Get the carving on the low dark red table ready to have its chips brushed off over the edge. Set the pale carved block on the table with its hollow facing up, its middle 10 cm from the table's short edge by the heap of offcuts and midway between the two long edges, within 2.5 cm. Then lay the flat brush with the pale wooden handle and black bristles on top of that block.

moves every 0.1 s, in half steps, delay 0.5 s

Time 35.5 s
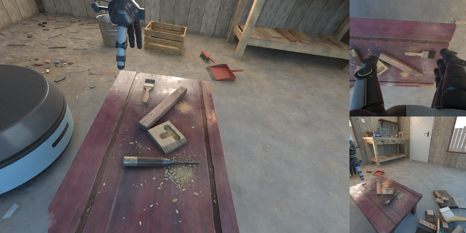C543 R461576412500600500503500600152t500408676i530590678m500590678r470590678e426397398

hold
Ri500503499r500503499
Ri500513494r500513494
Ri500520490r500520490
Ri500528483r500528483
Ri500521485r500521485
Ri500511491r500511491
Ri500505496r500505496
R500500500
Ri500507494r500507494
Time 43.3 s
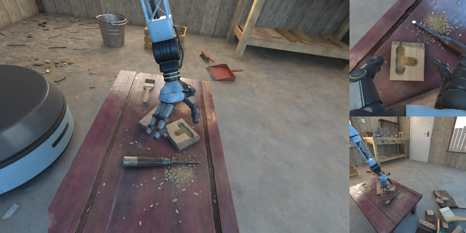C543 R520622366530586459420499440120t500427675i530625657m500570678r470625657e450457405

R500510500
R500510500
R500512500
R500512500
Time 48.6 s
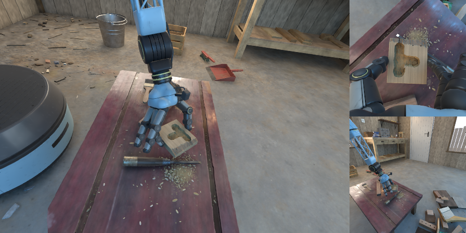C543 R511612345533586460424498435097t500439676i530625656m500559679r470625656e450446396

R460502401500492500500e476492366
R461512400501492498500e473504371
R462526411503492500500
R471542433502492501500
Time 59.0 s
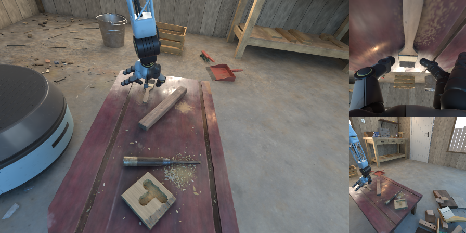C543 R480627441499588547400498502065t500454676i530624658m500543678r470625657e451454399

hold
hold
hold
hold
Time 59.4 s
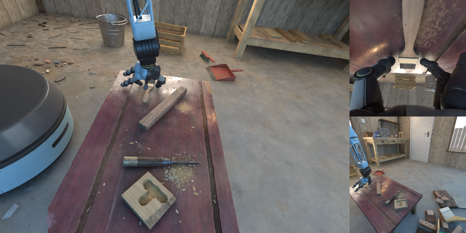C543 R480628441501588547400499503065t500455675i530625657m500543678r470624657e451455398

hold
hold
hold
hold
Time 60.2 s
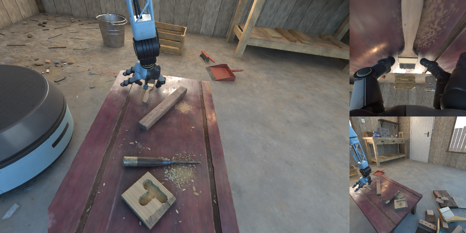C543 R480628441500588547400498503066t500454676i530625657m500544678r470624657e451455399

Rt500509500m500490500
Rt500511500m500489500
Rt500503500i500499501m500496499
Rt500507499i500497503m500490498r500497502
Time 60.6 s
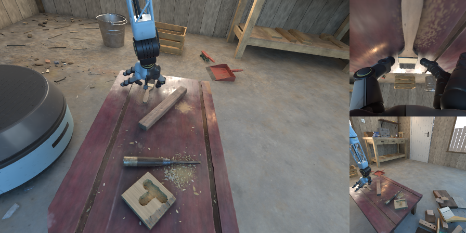C543 R480628441500588547400498503066t500454676i530625657m500543678r470624657e451455399

Rt500510497i500493506m500484495r500493506
Rt500512497i500491507m500482495r500493506
Rt500513497i500492507m500482495r500492506
Ri500492506r500492506
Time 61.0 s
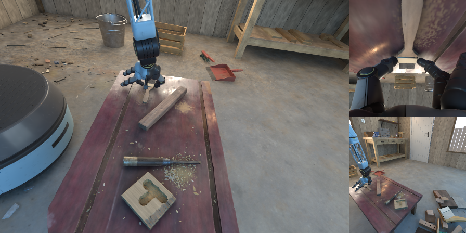C543 R480628441500588547400499503049t500462676i530625657m500534679r470624657e451455399

Ri500492505r500492506
Ri500492505r500492505
Ri500492505r500492505
Ri500492505
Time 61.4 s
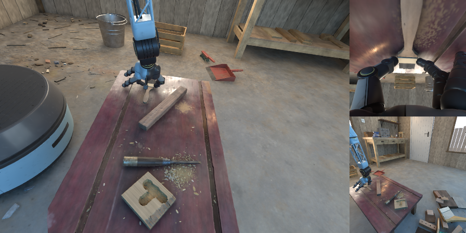C543 R480628441500588547400499503046t500463675i530617664m500533678r470618663e451455399

Ri500492505r500494503
R502490501
R502466501i500495503r500495502
R500442493501506498500r500495502
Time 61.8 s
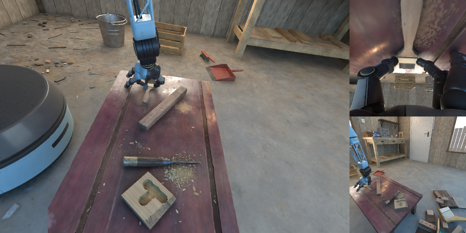C543 R480628441500588547400498503046t500463675i530608669m500533678r470608670e451455399

R501424476501516498500i500499500r500495502
R504426455500524500500
R507442435500530500500i500499500r500497501
R511466420500536500500i500497501
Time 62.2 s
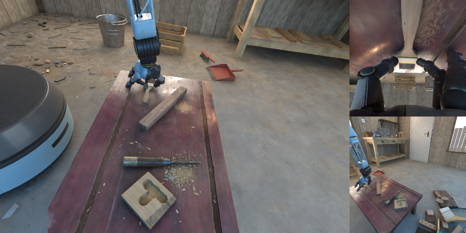C543 R480625441500588547400498503046t500464675i530601674m500533678r470600674e450452399

R511484413502538501500
R512494411502536501500i500496502
R511500410500536500500
R511500410500538500500
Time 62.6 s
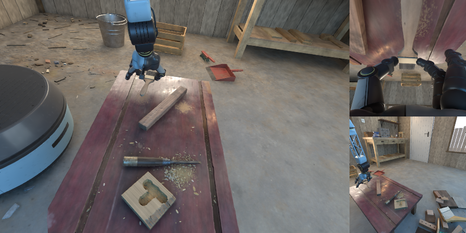C543 R481612434507588546401499516046t500464675i530600674m500533678r470596676e448440393

R511500413500538500500
R513500410500538500500
R512500411500536500500
R511498410498538499500
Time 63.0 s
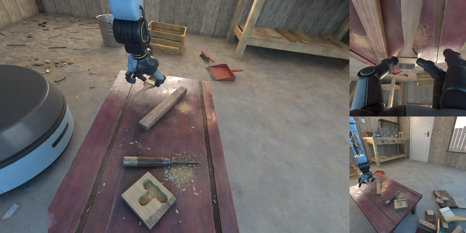C543 R484609416519588544409498542046t500464675i530596676m500533678r470594676e447434379

R512498411498538499500
R511500413499538502500
R512500411499536502500
R512500411498538499500
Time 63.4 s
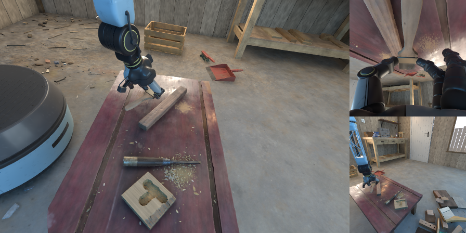C543 R486609397530588537425498566046t500464675i530595676m500533678r470594676e447433372

R513500414498538499500
R513500414500538500500
R512498411500536500500
R512500411500538500500e497504475
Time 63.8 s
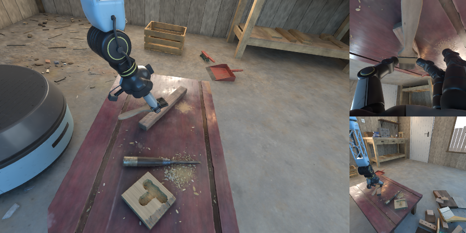C543 R490609375539588526448498586046t500464675i530595676m500533678r470594676e446433365

R514500413498538499500e497504478
R512500411497538500500
R511500413499538502500
R514500413500538500500
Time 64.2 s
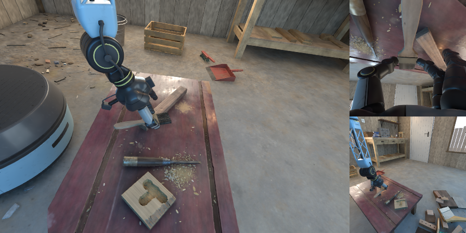C543 R492609359544588516471498596046t500464675i530595676m500533678r470594676e445433361

R514498413498536499500
R513498414498536499500
R514500413499538502500
R514504413499538502500
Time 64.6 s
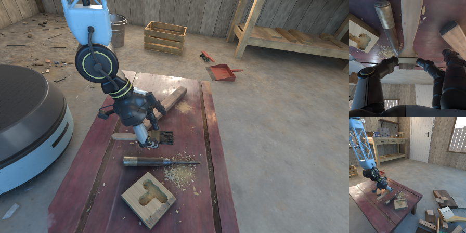C543 R495609340547588502498498600046t500464675i530595676m500533678r470594676e445434355

R515506414500538500500
R513514420498536499500
R512530428498532499500
R509544449499524502500
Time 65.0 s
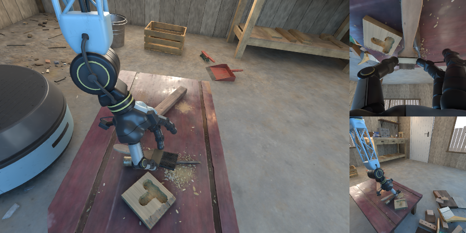C543 R498609318545588488529498596046t500464675i530595676m500533678r470594676e444436350

R505546471499514502500
R502536491
R499518502498500499500
hold
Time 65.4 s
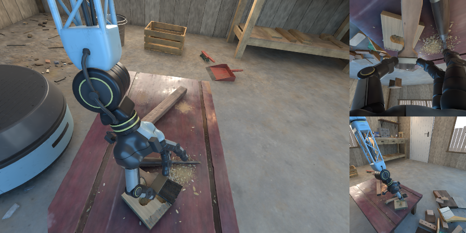C543 R501612301541588477553498585046t500464675i530595676m500533678r470594676e445443347

R500500503
hold
hold
hold
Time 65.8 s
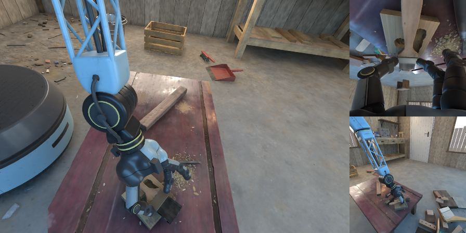C543 R502620297539589474558498581046t500464675i530595676m500533678r470594676e447450347

hold
hold
hold
hold
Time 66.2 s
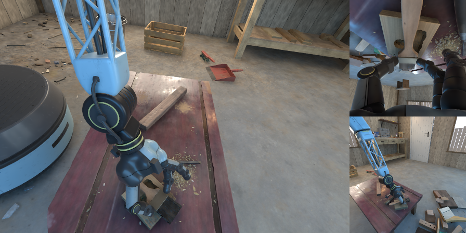C543 R502620297539588474558499582046t500464675i530595676m500533678r470594676e447451348

hold
hold
hold
hold
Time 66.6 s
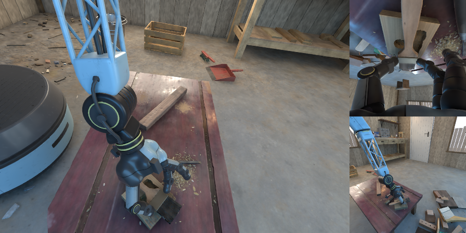C543 R502620297539588474558499582046t500464675i530595676m500533678r470594676e447451348

hold
hold
hold
hold
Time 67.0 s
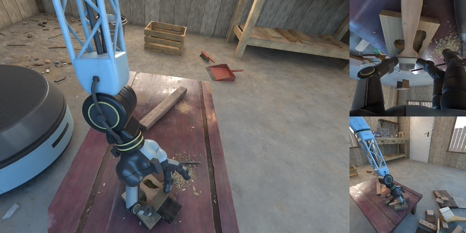C543 R502620297539588474558499582046t500464675i530595676m500533678r470594676e447451348

hold
hold
R500502500
R500506500
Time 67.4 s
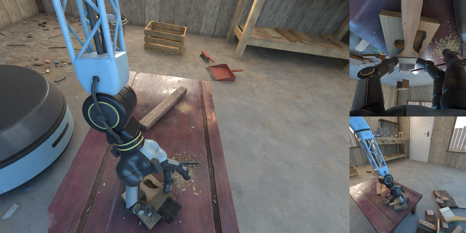C543 R502620297539588474558499582046t500464675i530595676m500533678r470594676e447451348

R500510500
R500510500
R502510501
R502512501
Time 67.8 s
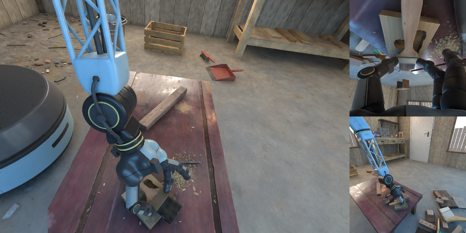C543 R502620297539588474558499582046t500464675i530595676m500533678r470594676e447451348

R500512500
R500500500
hold
hold
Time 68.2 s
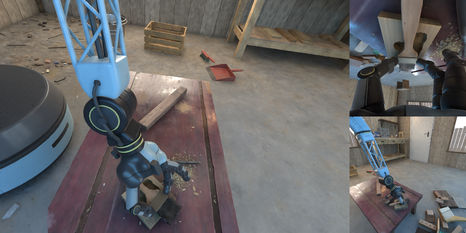C543 R502622297539588474558499582046t500464675i530595676m500533678r470594676e448453348

hold
hold
hold
R500498500
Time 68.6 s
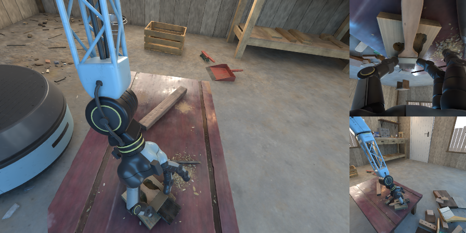C543 R502622298539588474558499582046t500464675i530595676m500533678r470594676e448454349

R500496500
hold
R500498500
hold
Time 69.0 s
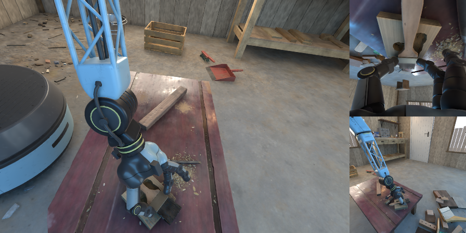C543 R502623297539588474558499582046t500464675i530595676m500533678r470594676e448453348

hold
Rt500490500m500506500
hold
Rt500489501m500507501
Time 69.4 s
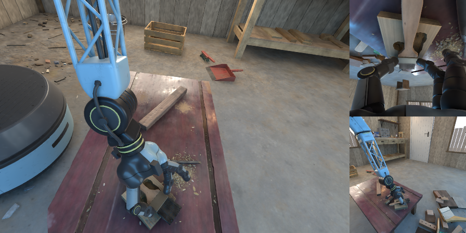C543 R502622297539588474558499582046t500464675i530595676m500533678r470594676e448453348

Rt500492500m500507500
Rt500497500m500506500
Rm500505500
Rt500501500
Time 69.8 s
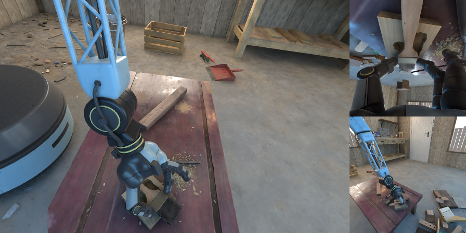C543 R502622297539588474558499582054t500459675i530595676m500536678r470594676e447453348

hold
hold
Rt500501500
Rt500502500
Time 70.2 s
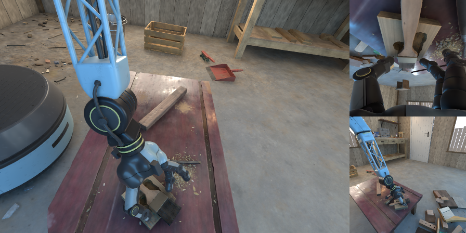C543 R502622297539588474558499582068t500452676i530595676m500543678r470594676e447453348

Rt500503499
hold
R500488500t500486500i500530480m500513500r500526485
R499468502t500481501m500517500r500531481
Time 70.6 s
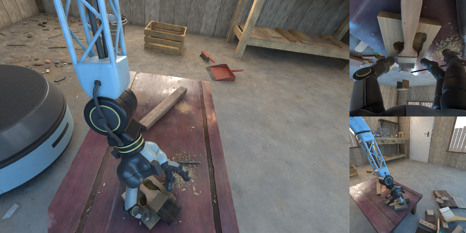C543 R502622297539588474558499582067t500454675i530595676m500544678r470594676e447453348

R495444504t500480501m500518500r500521486
R487430508t500484500m500514500r500510492
R478422516t500486500m500512500
R466422525t500487500m500511500
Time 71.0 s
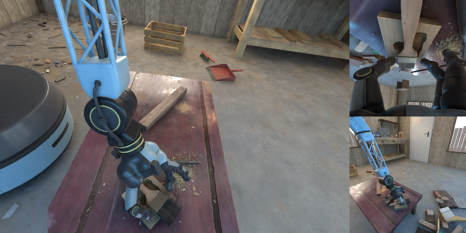C543 R502622297539588474558499582066t500456675i530596676m500545678r470595676e447453348

R460426530t500489500m500511500
R457434530t500489500m500511500
R461446528t500489500m500511500
R466458525t500490500m500511499
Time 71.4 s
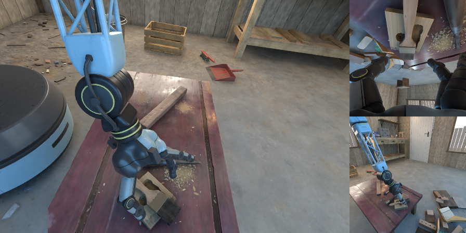C543 R500610299539588474558498582109t500434676i530624657m500566679r470623658e446443349

R477472517t500492500m500509499
R490486507
Rt500497500m500502500
Rt500496500
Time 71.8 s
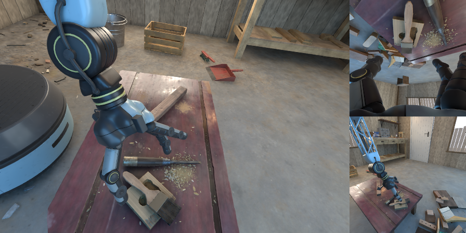C543 R491593305539588474558498582141t500418676i530625657m500582679r470625657e441423356

hold
hold
hold
hold
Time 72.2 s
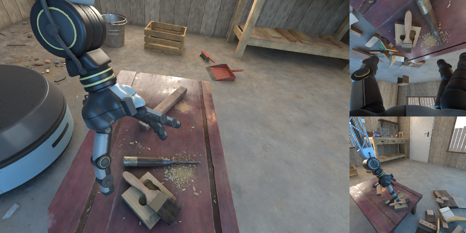C543 R488590308539588474558498582152t500410676i530625657m500591678r470625657e439419358

hold
hold
hold
hold
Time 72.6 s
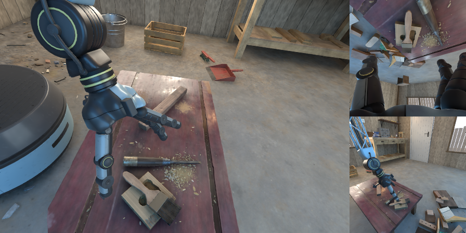C543 R488590308539588474558499582152t500407676i530625657m500591678r470625657e439419358

hold
hold
hold
hold
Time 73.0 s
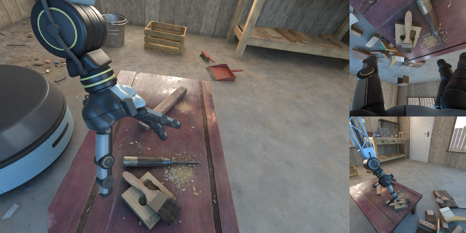C543 R488590308539588474558499582152t500407676i530625657m500591678r470625657e439419358

hold
hold
hold
hold
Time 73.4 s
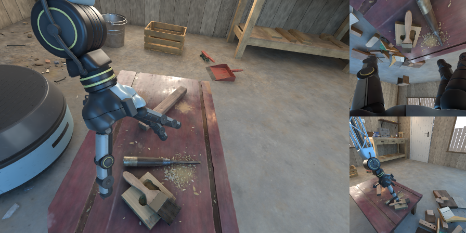C543 R488590308539588474558499582152t500407676i530625657m500591678r470625657e439419358

hold
hold
hold
hold
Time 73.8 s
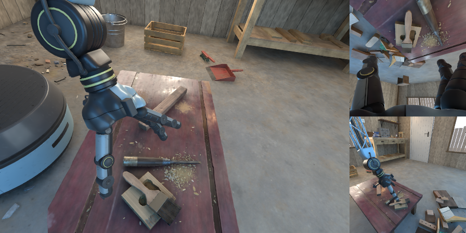C543 R488590308539588474558499582152t500407676i530625657m500591678r470625657e439419358

hold
hold
hold
hold
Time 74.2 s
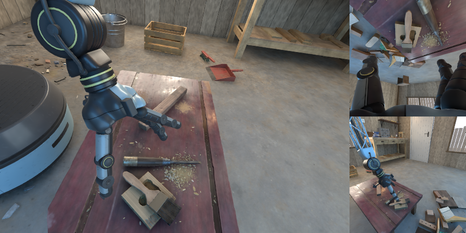C543 R488590308539588474558499582152t500407676i530625657m500591678r470625657e439419358

hold
hold
hold
hold
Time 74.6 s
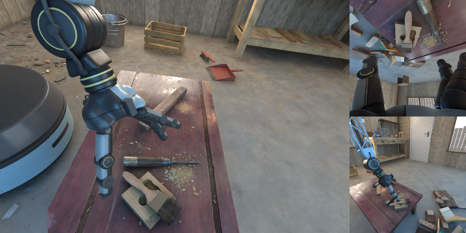C543 R488590308539588474558499582152t500407676i530625657m500591678r470625657e439419358

hold
hold
hold
hold
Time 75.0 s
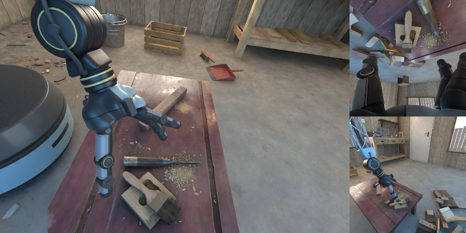C543 R488590308539588474558499582152t500407676i530625657m500591678r470625657e439419358

hold
hold
hold
hold
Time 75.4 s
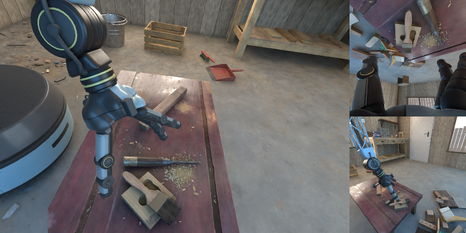C543 R488590308539588474558499582152t500407676i530625657m500591678r470625657e439419358

done
